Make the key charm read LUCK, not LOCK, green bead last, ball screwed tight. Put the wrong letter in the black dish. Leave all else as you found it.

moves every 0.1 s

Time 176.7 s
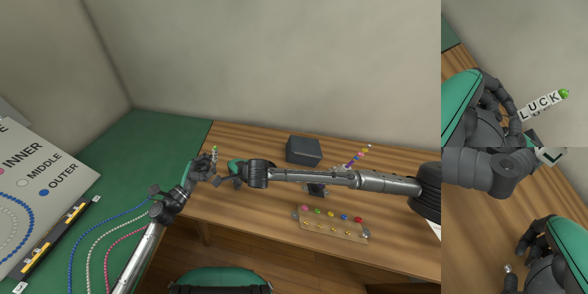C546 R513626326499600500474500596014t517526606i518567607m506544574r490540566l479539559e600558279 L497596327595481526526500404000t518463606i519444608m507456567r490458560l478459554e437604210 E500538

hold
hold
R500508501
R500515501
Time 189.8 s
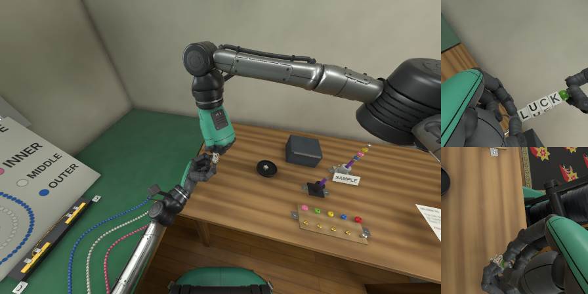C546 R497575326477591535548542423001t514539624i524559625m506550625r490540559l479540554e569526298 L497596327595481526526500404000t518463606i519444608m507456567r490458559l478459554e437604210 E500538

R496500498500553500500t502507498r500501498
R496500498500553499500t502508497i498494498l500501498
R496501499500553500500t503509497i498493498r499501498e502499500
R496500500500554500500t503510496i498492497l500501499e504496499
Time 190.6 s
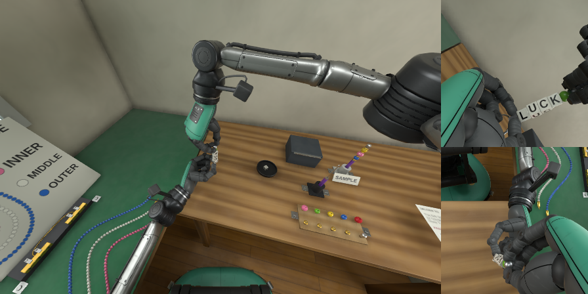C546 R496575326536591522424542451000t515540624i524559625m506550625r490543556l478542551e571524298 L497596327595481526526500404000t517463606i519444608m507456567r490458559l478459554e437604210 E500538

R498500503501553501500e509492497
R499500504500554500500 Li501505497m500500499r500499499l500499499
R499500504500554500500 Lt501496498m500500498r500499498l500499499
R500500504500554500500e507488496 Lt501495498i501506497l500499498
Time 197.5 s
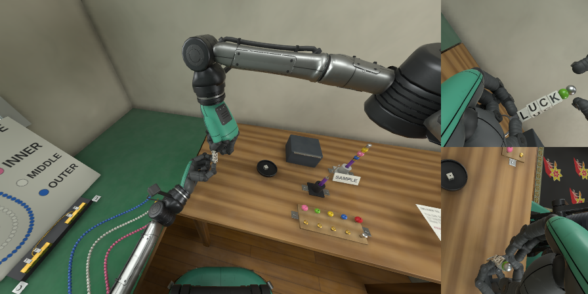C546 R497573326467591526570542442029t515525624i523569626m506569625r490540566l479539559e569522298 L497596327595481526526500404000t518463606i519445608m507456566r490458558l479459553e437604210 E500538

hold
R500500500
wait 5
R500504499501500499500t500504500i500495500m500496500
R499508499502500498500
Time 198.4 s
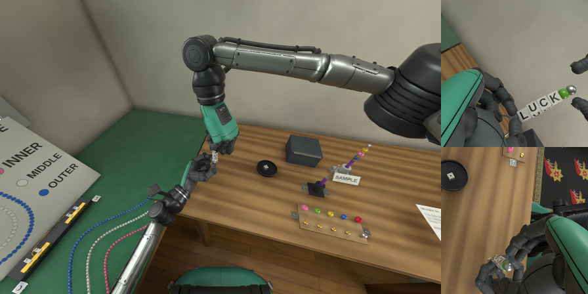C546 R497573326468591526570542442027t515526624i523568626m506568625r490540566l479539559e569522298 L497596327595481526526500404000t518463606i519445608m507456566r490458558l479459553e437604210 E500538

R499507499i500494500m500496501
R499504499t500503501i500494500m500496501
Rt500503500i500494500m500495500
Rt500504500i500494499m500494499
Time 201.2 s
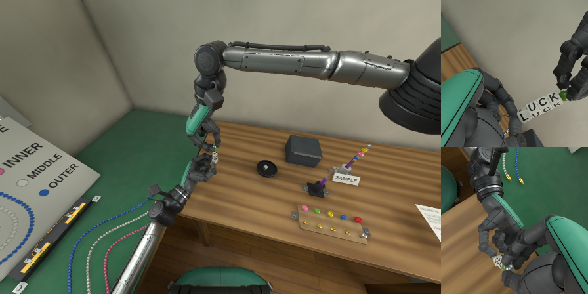C546 R495576325544590500410544501005t515535624i524553625m506557625r490543556l478542551e573519296 L497596327595481526526500404000t518463606i519445609m507455563r490457557l478458552e437604210 E500538

R500500504501554501500e506485495 Li501506496
R501500504501554500500e504484495
R502500503501554500500 Lt502494497
R503501503501554500500t501507499i499498500m500495498 Li502507496r499499499
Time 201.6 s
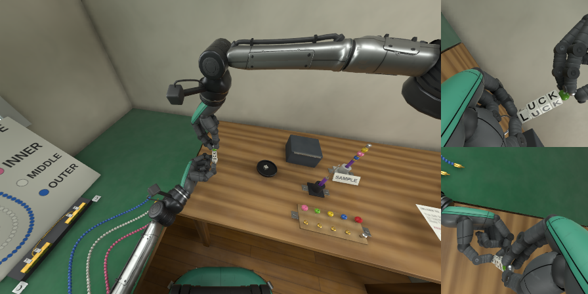C546 R495576326531590470437543565004t515536624i524553624m506558626r490543556l478542551e574513294 L497596327595481526526500404000t518463606i519445609m507455563r490457556l478458551e437604210 E500538

R503499503501554500500i499499500
R503500502501554500500t502508497i499498499m500494497e497486496
R504500501501554500500t502510497
R504500500501554500500t502511496i500497499
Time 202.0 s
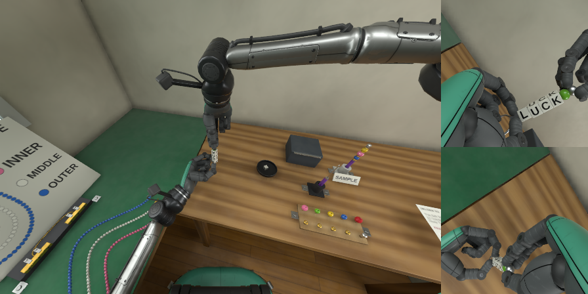C546 R495575327501591458502542591005t514535624i523552624m507558625r490543556l478542551e574508293 L497596327595481526526500404000t518463606i520445609m507455563r490457556l478458551e437604210 E500538

R504501499500554500500i500498500m499493497e491489498
R504501499500554500500i500499500
R503500498501554500500i499499499
R503501497501553500500e490495500
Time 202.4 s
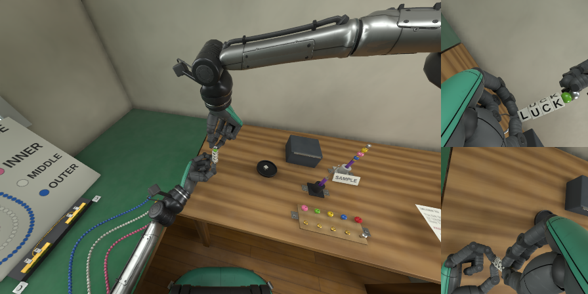C546 R496576327471591471566541563000t517539623i523551624m506556625r490543556l478542551e571504292 L497596327595481526526500404000t518463606i520445609m507455563r490457556l478458551e437604210 E500538

R502500497501551500500
R502499497500543500500i500497499m500498499
R501500497500532500500e495496499
R501500499500517501500t500502499i500498499
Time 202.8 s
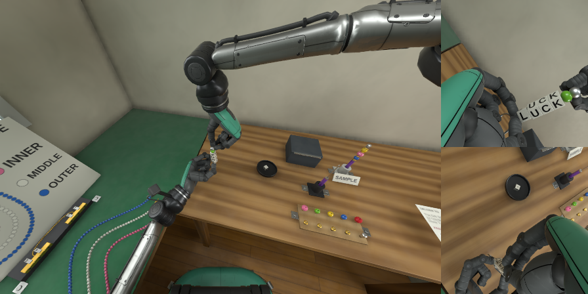C546 R496576327460591494590541513000t516542622i523551624m506552623r490543556l478542551e567503292 L497596327595481526526500404000t518463606i520445609m507455563r490457556l478458551e437604210 E500538

Rt499499501i500499500m500502501
Rt499498501i500500501r500500501l500499501
R500499500500500500500r500500502l500499502
Rt500501500i500499500m500500501
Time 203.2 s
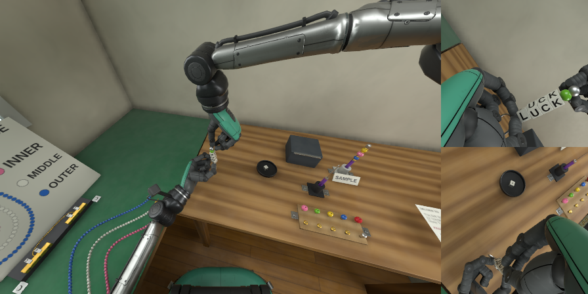C546 R496576327459591497591541509000t516540623i523552625m506553624r490542557l478541552e567502292 L497596327595481526526500404000t518463606i520445609m507455563r490457556l478458551e437604210 E500538

Rt500503499i499498499m500499500
Rt500504499i499497499m500498499r500500499l501500499
Rt500505499i499497499m500497499
Rt500503499i500498499m500500499l500500499
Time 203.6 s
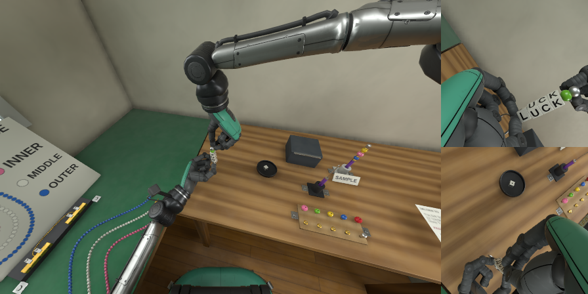C546 R496576327459591497591541509000t516542623i523551625m506552624r490542557l479541552e567502292 L497596327595481526526500404000t518463606i520445609m507455563r490457556l478458551e437604210 E500538

Rt500495500i501506500m500507501r500499502l500500502
Rt499486502i501513501m500512502r500499504l501498506
Rt499483502i501515501m501515502r500498508l500499504
Rt499485502i500512501 Lt502495498i500506496m500500499
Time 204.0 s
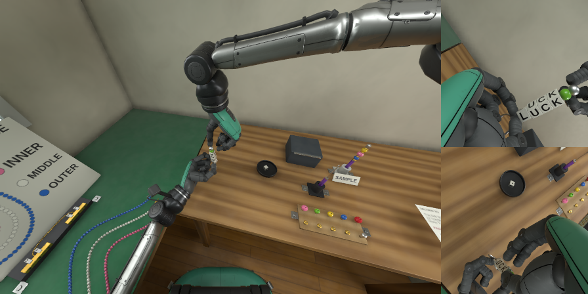C546 R496576327459591497591541509017t515531624i524563626m506563625r490541562l479539557e567502292 L497596327595481526526500404000t518463606i520445609m507455563r490457556l478458551e437604210 E500538

Rt499492500i500506500l500500502 Lt502496499i500505497
Rt500498500m500502500 Lt500497499i499503498m500501501r500501501
Rt500501500r500500501 Lm500501503r500501502l501500501
Rl500500501 Ll501501502
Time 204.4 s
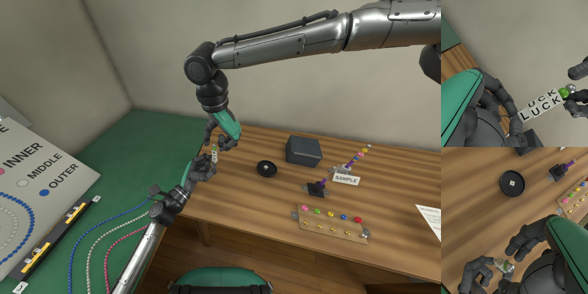C546 R496576327459591497591541509030t515524625i524569626m507569625r490540566l478539558e567502292 L497596327595481526526500404000t518464606i519445608m507456564r490458557l478459552e437604210 E500538

Rl500500501 Lm500500502r500501502
hold
hold
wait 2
R499497500500494500500
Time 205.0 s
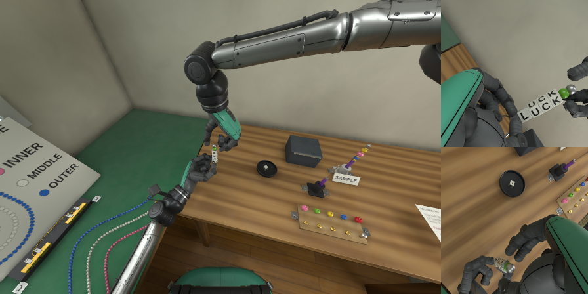C546 R496576327459591496591541510029t515525625i524569626m507569625r490540566l478539559e567502292 L497596327595481526526500404000t518464606i519445608m507456566r490458559l479460553e437604210 E500538

R499492500500484499500
R498490501499470499500
R498493502499457500500e509502499
R498497503499449500500e509502499
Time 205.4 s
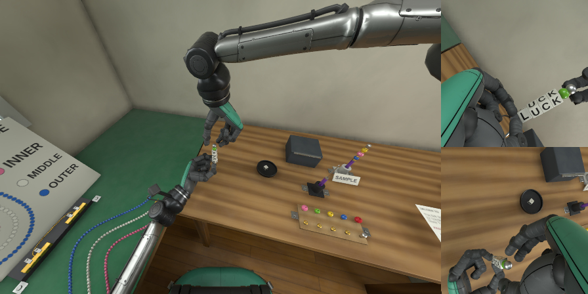C546 R496573327466591476576541551029t515525625i524569626m507569625r490540566l478539559e569502292 L497596327595481526526500404000t518464606i519445608m507456566r490458559l479460553e437604210 E500538

R497499502499447500500
R496499502499446500500
R496500501500446500500e508509502
R496500500500446500500e507507501
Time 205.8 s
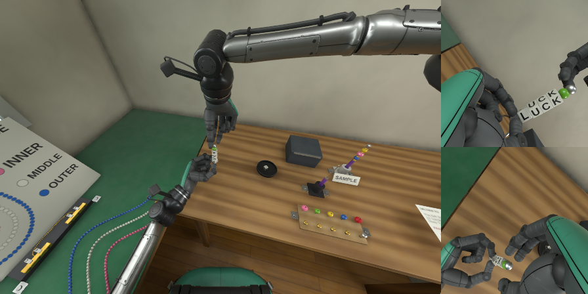C546 R495573327494591459518542589029t515525625i524569626m507569625r490540566l478539559e573506292 L497596327595481526526500404000t518464606i519445608m507456566r490458559l479460553e437604210 E500538

R496500498500446500500
R496500498499447500500
R497500498499447500500
R497501497500446500500e501512504
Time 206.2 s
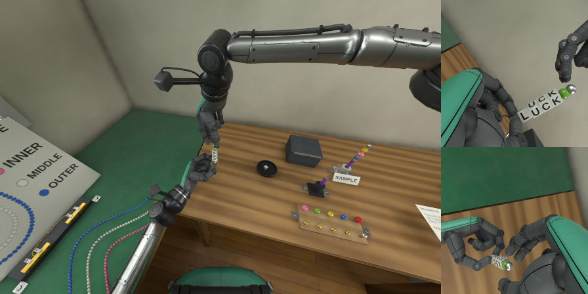C546 R495573326525590465450543575029t515525625i524569626m507569625r490540566l478539559e574511294 L497596327595481526526500404000t518464606i519445608m507456566r490458559l479460553e437604210 E500538

R498501496500446500500
R498500496499446500500
R499500496499446499500e496512504
R500500496499446500500e494510504
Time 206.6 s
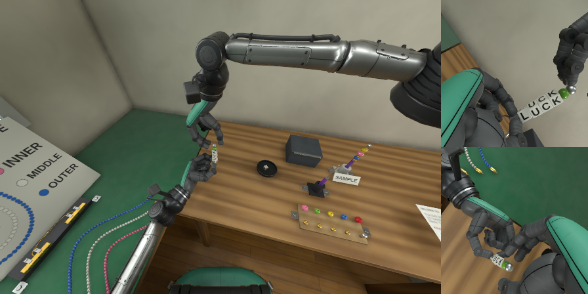C546 R495573326543590493412544517029t515525625i524569626m507569625r490540566l478539559e573516296 L497596327595481526526500404000t518464606i519445608m507456566r490458559l479460553e437604210 E500538

R501500495499446500500e495509503
R502501495499446500500e494512504
R502499497499446500500e493508503
R503501497499447499500
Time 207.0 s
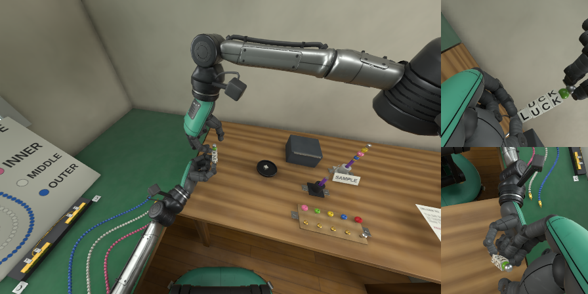C546 R495573325536590524426543449029t515525625i524569626m507569625r490540566l478539559e571520297 L497596327595481526526500404000t518464606i519445608m507456566r490458559l479460553e437604210 E500538

R503500497499447499500
R504500498499446499500e493504502
R504500499499446500500e495502501
R504500500499446500500e496502501
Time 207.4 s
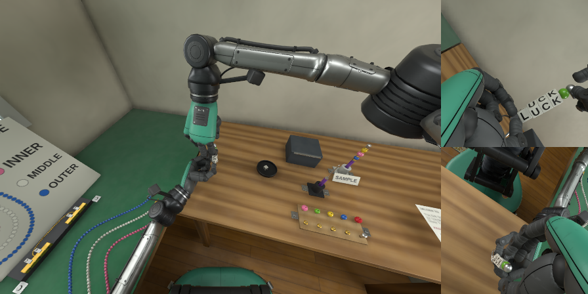C546 R496573325509590542483543411029t515525625i524569626m507569625r490540566l478539559e569523298 L497596327595481526526500404000t518464606i519445608m507456566r490458559l479460553e437604210 E500538

R504500501499446499500e496502501
R504500502500446499500e497501501
R503500502499447499500
R503500502499453499500
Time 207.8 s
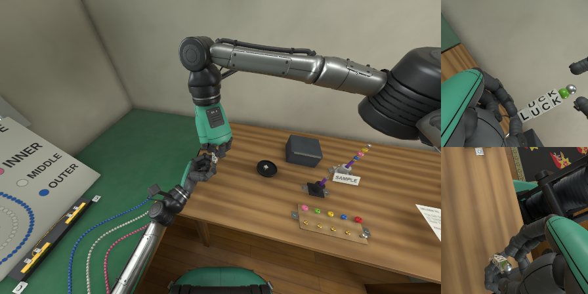C546 R496573326478591536551542425029t515525625i524569626m507569625r490540566l478539559e568523298 L497596327595481526526500404000t518464606i519445608m507456566r490458559l479460553e437604210 E500538

R502500502499463499500e502498499
R502500502500476500500
R501500501500489500500
hold
